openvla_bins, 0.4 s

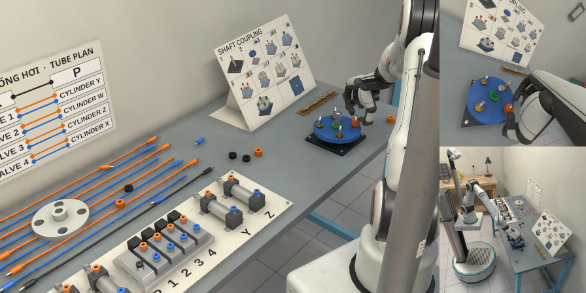R 436 -87 1536, 4 82 57, -28 -53 80, 20, tips 24 37 154, 24 95 156, 9 63 95, -14 59 83, -31 58 76. Base. Camera 880, -4 -83 -56

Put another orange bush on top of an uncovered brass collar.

171 112 150 128 128 128 35 128 128 128 128 128 128 128 127 134 128 127 134 128 128 131 128 128 128
